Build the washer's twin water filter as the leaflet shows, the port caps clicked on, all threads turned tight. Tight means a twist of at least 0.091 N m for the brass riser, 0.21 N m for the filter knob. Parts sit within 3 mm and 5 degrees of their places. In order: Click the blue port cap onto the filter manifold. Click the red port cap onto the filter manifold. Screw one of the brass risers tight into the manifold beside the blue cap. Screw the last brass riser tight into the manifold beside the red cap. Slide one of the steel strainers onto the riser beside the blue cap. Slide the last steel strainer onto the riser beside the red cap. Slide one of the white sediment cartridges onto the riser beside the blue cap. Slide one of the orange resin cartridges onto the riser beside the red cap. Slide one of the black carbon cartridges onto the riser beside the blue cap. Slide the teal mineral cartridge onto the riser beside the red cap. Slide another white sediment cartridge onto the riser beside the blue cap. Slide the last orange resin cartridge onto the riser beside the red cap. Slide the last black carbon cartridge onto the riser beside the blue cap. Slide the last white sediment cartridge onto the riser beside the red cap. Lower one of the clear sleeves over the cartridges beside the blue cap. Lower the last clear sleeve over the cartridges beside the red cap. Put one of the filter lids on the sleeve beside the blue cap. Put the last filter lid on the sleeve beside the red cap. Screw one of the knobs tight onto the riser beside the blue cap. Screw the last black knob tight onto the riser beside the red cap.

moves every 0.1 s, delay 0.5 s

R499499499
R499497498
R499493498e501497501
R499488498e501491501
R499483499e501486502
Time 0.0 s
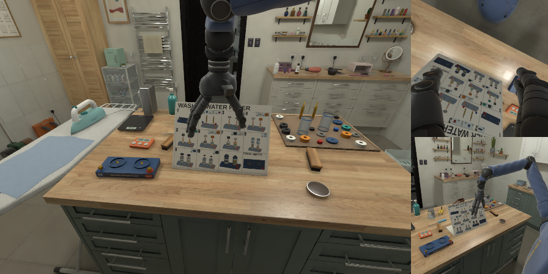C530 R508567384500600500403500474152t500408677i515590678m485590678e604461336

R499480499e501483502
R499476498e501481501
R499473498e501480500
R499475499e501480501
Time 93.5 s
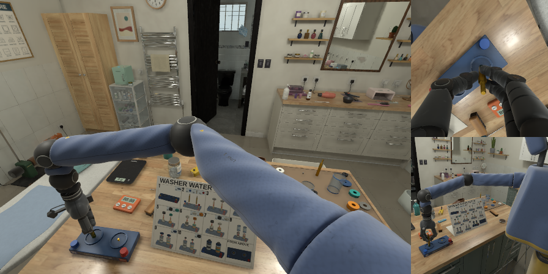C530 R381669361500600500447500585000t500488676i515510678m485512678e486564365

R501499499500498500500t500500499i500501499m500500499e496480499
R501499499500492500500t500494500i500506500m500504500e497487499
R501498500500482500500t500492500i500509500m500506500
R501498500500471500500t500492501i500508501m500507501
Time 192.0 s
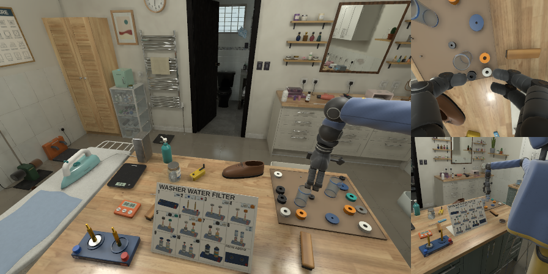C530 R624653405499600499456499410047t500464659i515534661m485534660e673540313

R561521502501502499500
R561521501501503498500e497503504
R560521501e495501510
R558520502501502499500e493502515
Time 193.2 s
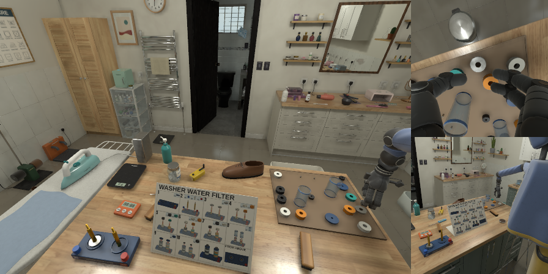C530 R697686408499600499448499415047t500464659i515534661m485534660e674550311

hold
hold
hold
R498496498
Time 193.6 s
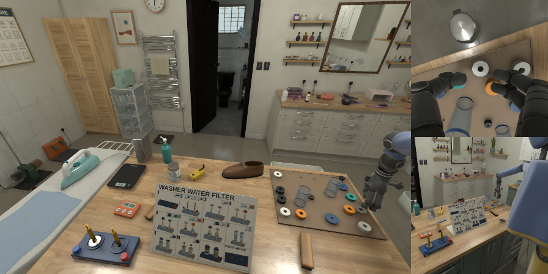C530 R697686408499600500448499414047t500464659i515534661m485534660e674551311

hold
R498497498
hold
hold
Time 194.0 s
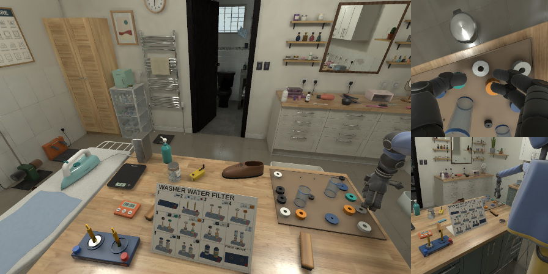C530 R697686408500600500448500414047t500464659i515534661m485534660e674551311

R499508498e496513507
R499518497e495518509
R500524497
R498524499
R498521498
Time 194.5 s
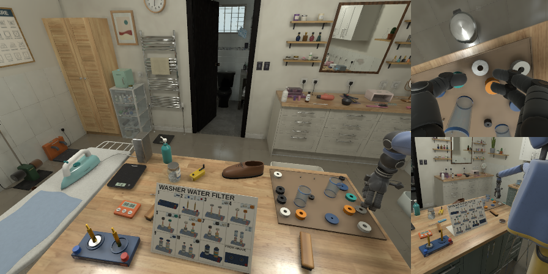C530 R696686408500600500448500414047t500464659i515534661m485534660e674550311

R499513498
R499505498e496509507
R499500498e497509505
hold
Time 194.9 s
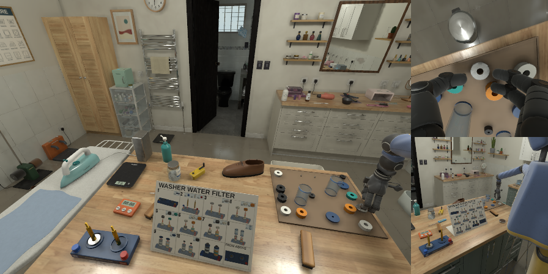C530 R696692408500600499448499415047t500464659i515534661m485534660e673554314

hold
hold
Rt500503500i500497500m500495500
Rt500504500i500496500
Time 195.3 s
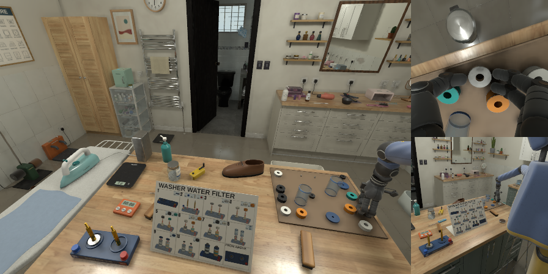C530 R696697408500600500448499414047t500464659i515534661m485534660e673555314

Rm500495500
Rt500506500i500494500m500495500
Ri500494500m500495500
Rt500500499i500498500m500498500
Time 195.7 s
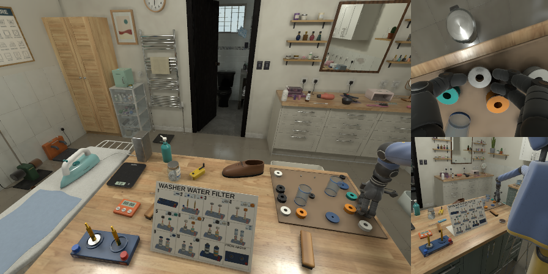C530 R696698408500600500448500415047t500464659i515534661m485534660e673556314

Rt500502498i500497498m500497498
Rt500505497i500495497m500496497
Rt500508497i500494497m500494497
hold
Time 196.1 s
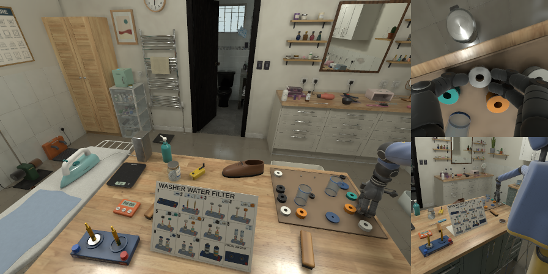C530 R696698408500600500448500414037t500469659i515529661m485528661e673556314

Rt500509497i500493497
hold
hold
R498488498
R496475498
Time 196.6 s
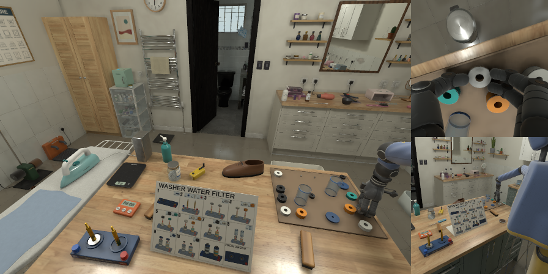C530 R696698408500600500448500414037t500469659i515529661m485527660e673556314

R486462496
R473453494500501500500
R461452493
R451455492
R444461491
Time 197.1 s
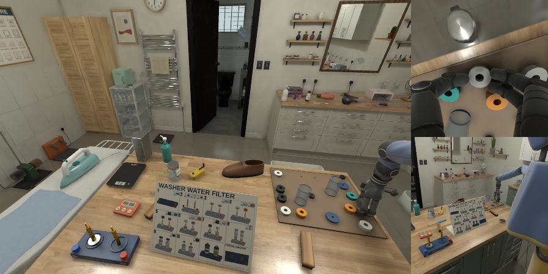C530 R696693408500600500448500414037t500469659i515529661m485527660e674555311

R441465490
R439469490
R438471490
R437472489
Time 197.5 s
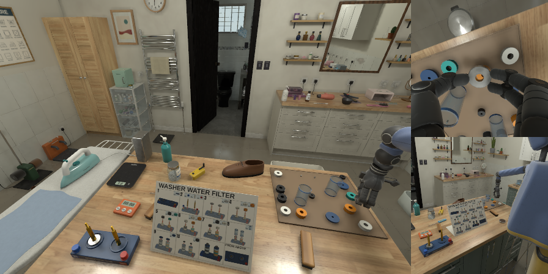C530 R680674405500600501448501415037t500469659i515529661m485527660e680553301

R438472489
R447476491
R457481493
R462484493
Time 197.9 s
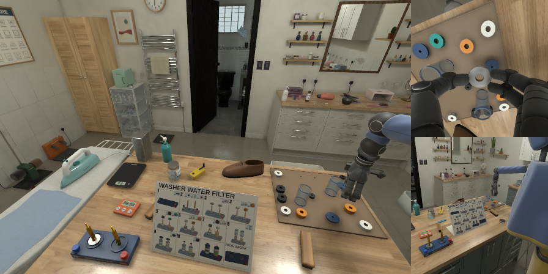C530 R655660401501600501448502415037t500469659i515529661m485527660e681552298

R458481492
R451478491
R443473491e487468522
R439473489e484468525
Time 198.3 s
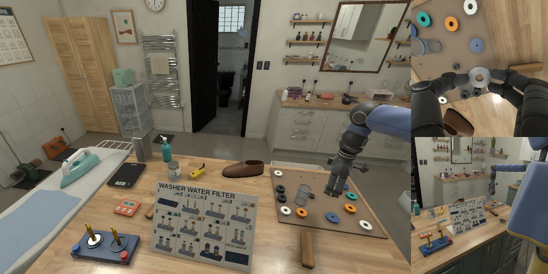C530 R633650397501600501448501415037t500469659i515529661m485527660e680550302

R437473489e482473526
R437475488e479478528
R437474489e477477530
R436475489e474476531
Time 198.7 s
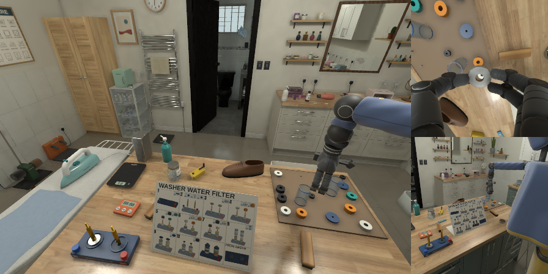C530 R612642394501600501448501415037t500469659i515529661m485527660e675542309

R435478489e470472532
R434479489e466471532
R433479489e463473532
R433483489e461478532
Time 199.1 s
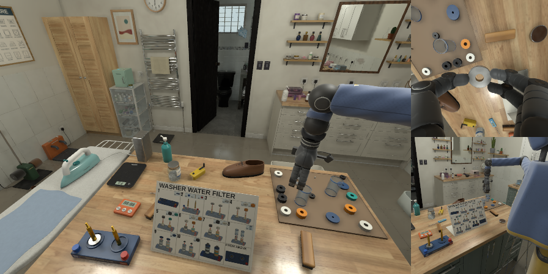C530 R585631389501600501447501415037t500469659i515529661m485527660e666530322

R433485488e458480532
R433486488499501502500e456481531
R432488488e453483530
R432490488e449486530
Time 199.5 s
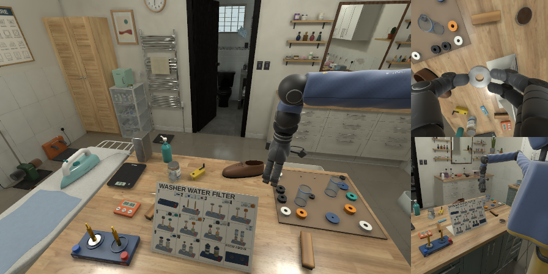C530 R558622385501600501447501415036t500469659i515529661m485527660e650516337

R431493488e446489529
R431496488e444492527
R431499488e443496525
R432502488e441498523
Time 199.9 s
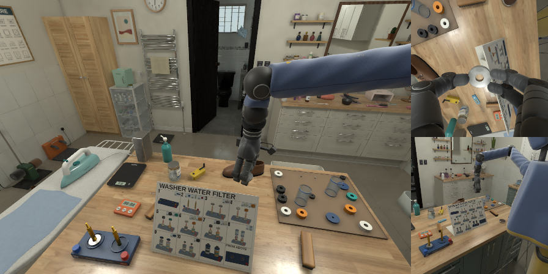C530 R526616379501600500446501416036t500469659i515529661m485527660e629505351

R433505488e440501521
R433509488e439506520
R434512488e439509517
R434516488e438512515
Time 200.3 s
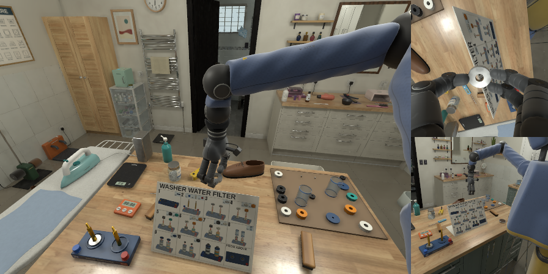C530 R500615375501600500446501416036t500469659i515529661m485527660e602500363

R434518489e438515512
R435519489e438517509
R436521488e439519507
R437523488e439521504
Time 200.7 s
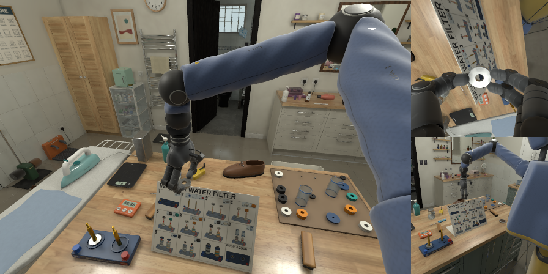C530 R472619370501600500446500416036t500469659i515529661m485527660e573500371

R439526489e441524501
R440531490e441528499
R445536491e445531497
R453542492e452535497
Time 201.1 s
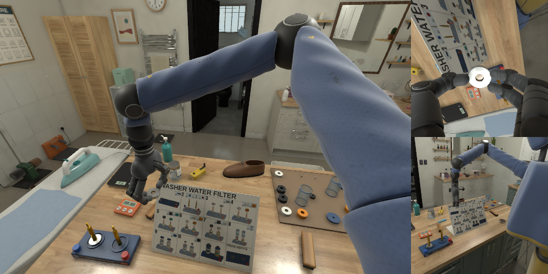C530 R444628365501600500446500416036t500469659i515529661m485527660e544506374

R464543494e463535498
R478537496e477529499
R491527498
R498513499
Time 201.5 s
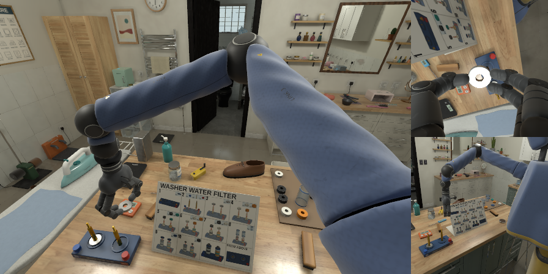C530 R419642361501600500447500415036t500469659i515529661m485527660e518516373

hold
hold
hold
hold
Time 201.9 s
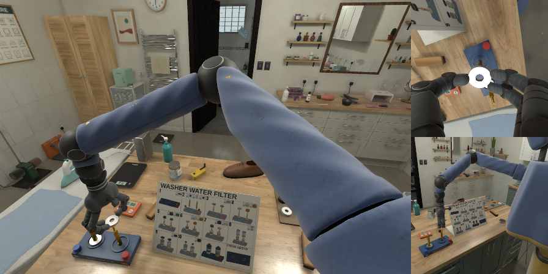C530 R409658359501600500447500415036t500469659i515529661m485527660e506527372

hold
hold
R500500499
hold
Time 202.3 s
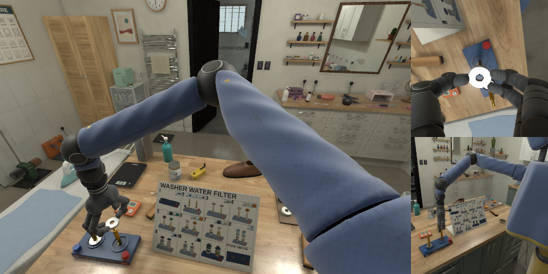C530 R408659359500600500447500415036t500469659i515529661m485527660e506528372

hold
R499499499
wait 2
R498506499
R497516498
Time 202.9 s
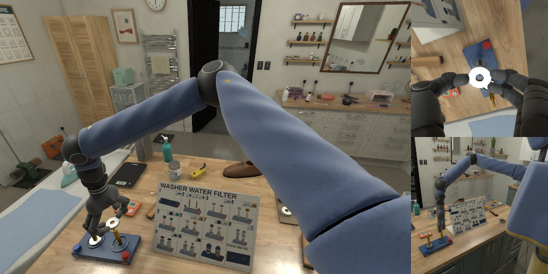C530 R408659359500600500447500415036t500469659i515529661m485527660e506528372

R497523498
R499525498
R500526499
R500527498
R499528498
R500529499
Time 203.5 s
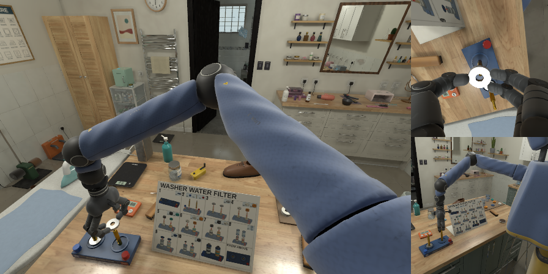C530 R408664359500600500447500415036t500469659i515529661m485527660e504533372

R500527499
R500524498e495517498
R500519499
R500512499t500506497i500494498m500496499
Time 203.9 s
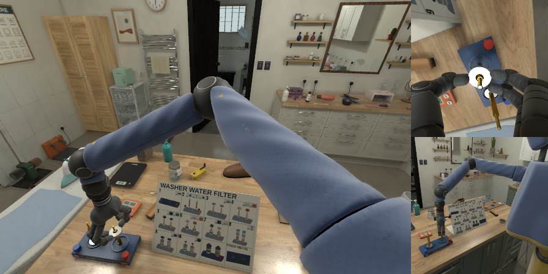C530 R408676359500600500447500415036t500469659i515529661m485527660e503542373

R499505499t500507497
Rt500505497i500495498m500497499
Rt500502499i500498499m500499499
Rt500499500i500501500m500501500
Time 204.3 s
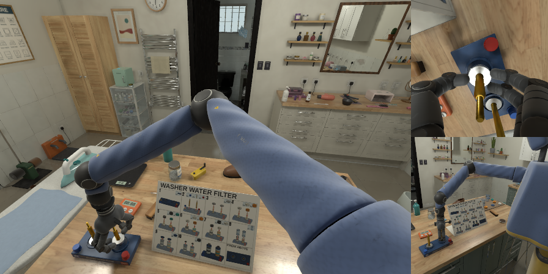C530 R408686359500600500447500415036t500469659i515529661m485527660e501547372

Rt500498500i500502500m500502500
Rt500496500i500504500m500504500
R500498498t500495500i500505500m500507500
Rt500497500
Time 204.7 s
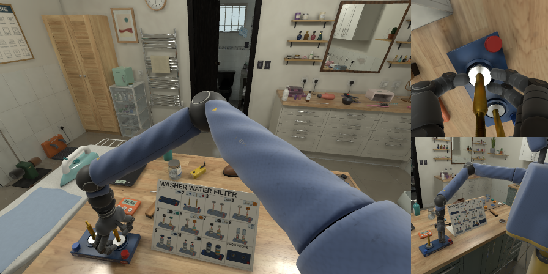C530 R408689359500600500447500415036t500469659i515529661m485527660e501548372

Ri500501500
Ri500500499
R499495499
R499485499
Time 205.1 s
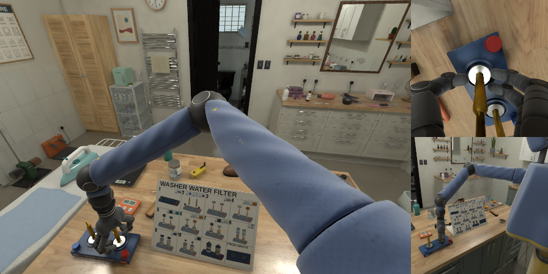C530 R408688359500600500447500415042t500466659i515532661m485529660e501548372

R500473499
R500462499
R500456499
R499453499
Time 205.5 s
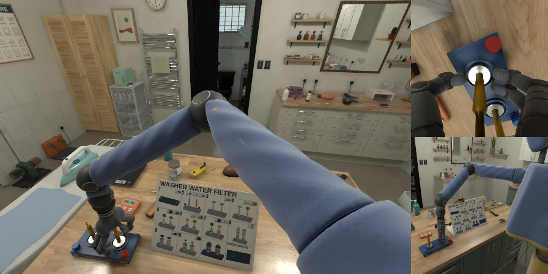C530 R408688359500600500447500415047t500464659i515534660m485534660e501548372

R500457499e505474497
R499466499e503478496
R499477499
R499488499
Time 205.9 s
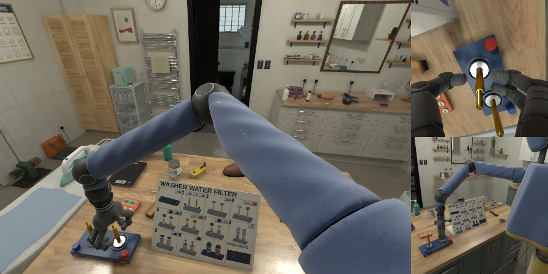C530 R408675359499600500447500415047t500464659i515534660m485534660e504538373

hold
hold
hold
hold
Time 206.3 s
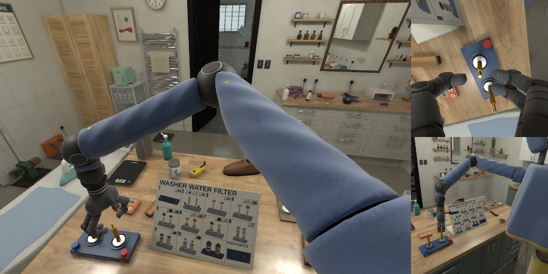C530 R408656359499600500447500415047t500464659i515534660m485534660e506526372

hold
hold
hold
Rt500499501i500501501m500501501
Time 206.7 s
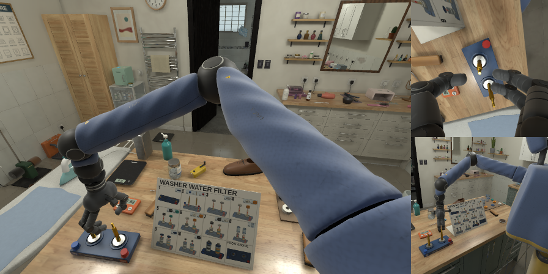C530 R408655359500600500447500415047t500464659i515534660m485534660e506526372

Rt500490510i500511510m500511510
Rt500476517i500531518m500530518
Rt500459517i500545516m500545516
Rt500455507i500538508m500538508
hold
Ri500512499m500512499
Rt500496499m500506499
hold
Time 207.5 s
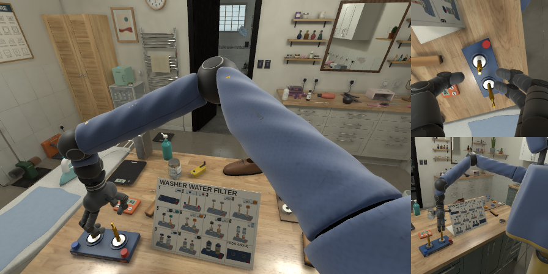C530 R408655359500600500447500415086t500447673i515556675m485556675e506526372

R500495498t500507500i500492500m500493500
R501484498t500513500i500488500m500488500
R504469500t500512500i500489500
R510454502t500509499i500490499m500490499
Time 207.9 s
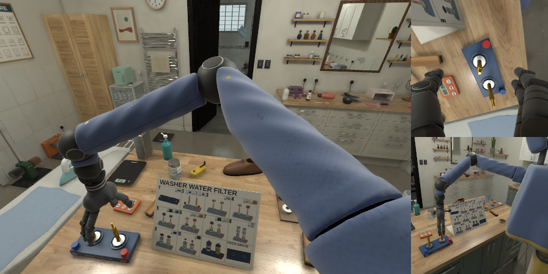C530 R408655359500600500447500415152t500409677i515589678m485589679e506526372

R520446503500498500500t500506500i500489500m500490500e525465498
R531446505500496500500t500506500i500489500m500489500e535462498
R540449507499494499500t500506500i500488500m500489500e543465499
R548456510499493499500t500507500i500489500m500489500e550470500
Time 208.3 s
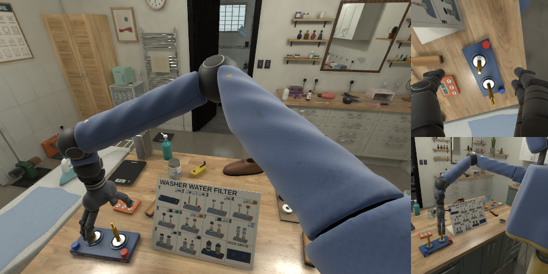C530 R408651359500600500447500415139t500418677i515580679m485580679e509522371

R554463512500493499500t500507500i500489500m500489500e556475500
R557469512500493499500t500508500i500488500m500489500e559480498
R559474512499493499500t500508500i500488500m500489500e560484496
R561478512499493499500t500509500i500488500m500489500e561487495
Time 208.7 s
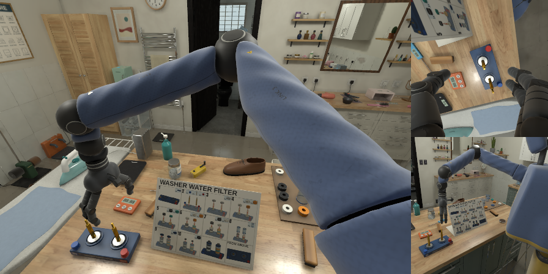C530 R419628361499600501450500413118t500427677i515567678m485568679e525505371

R563482513500493499500t500509500i500488500m500488500e562490493
R563486513500493499500t500509500i500495500m500489500e561494491
R564488513500492499500t500509500i500495500m500495500e561497488
R564490513500492499500t500511500i500496500m500496500e561499486
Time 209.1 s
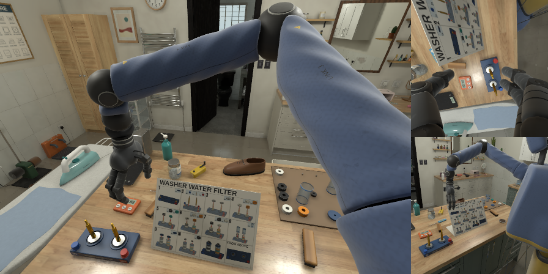C530 R443613367499600501460500409095t500436677i515553678m485555678e551495370

R564492513500492498500t500512500i500497500e559502484
R564494513500492498500t500502499i500497499m500496499e558505482
R564497514500492499500t500501500i500499500m500499500e558507480
R565500513500492499500t500503500i500498500m500498500e557510479
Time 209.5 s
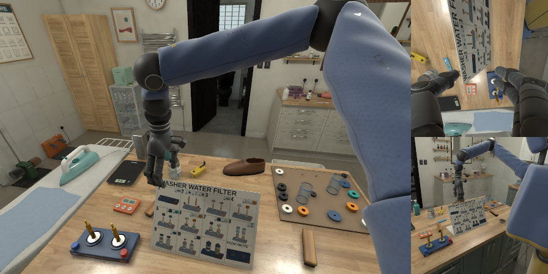C530 R470606373499600500470500405072t500447677i515542678m485541678e579492366

R565504513500492499500t500509499i500495499m500496499e554513478
R563507513500492499500t500501500i500501500m500500499e551516477
R563510513501492499500t500501500i500502500m500502500e548519477
R562514513501493498500t500498501e545522477
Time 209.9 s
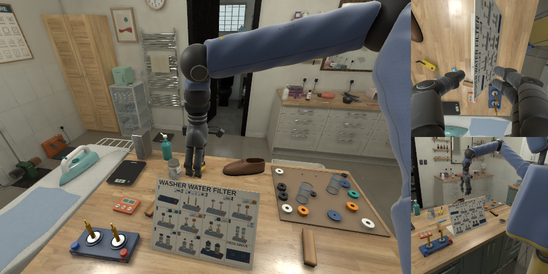C530 R499603380499600500482500402059t500456676i515538678m485538678e606493358

R561518513500493498500e540516476
R560522513500492499500e535510474
R558524512501492499500e534515476
R555529510501493499500e532525480
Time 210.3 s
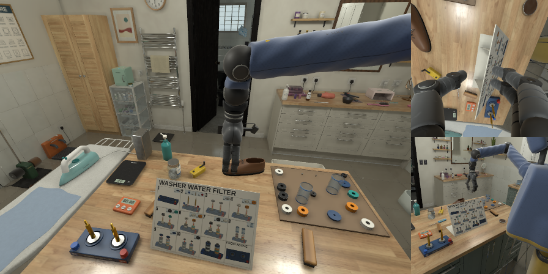C530 R527606386499600500495500400053t500461676i515536678m485536677e629499347

R553533510501493499500e530534484
R551538511501493498500
R548542510501494499500
R543547509501494499500
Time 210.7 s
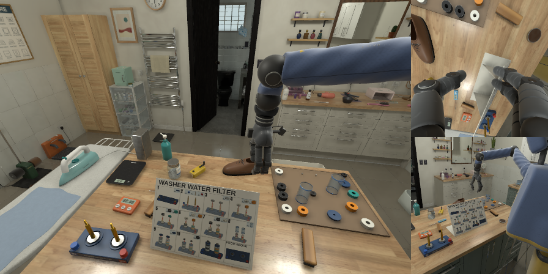C530 R554615393499600499507499400056t500460677i515538678m485538678e646506336

R538551507501493499500e512526493
R532556506501493499500e507523498
R526559505501495499500e504523502
R518559503502496499500e499522507
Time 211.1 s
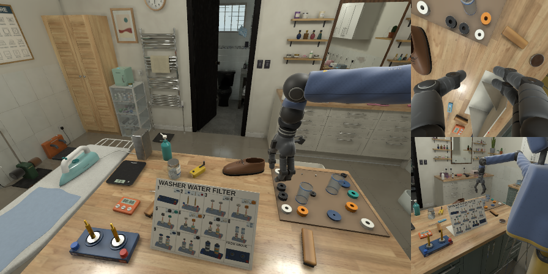C530 R577631398499600499518499402056t500460677i515538678m485538678e658520330

R511555502502497499500e497523509
R505544501e499527507
R501529500501500500500e502528503
R500514498e503521499
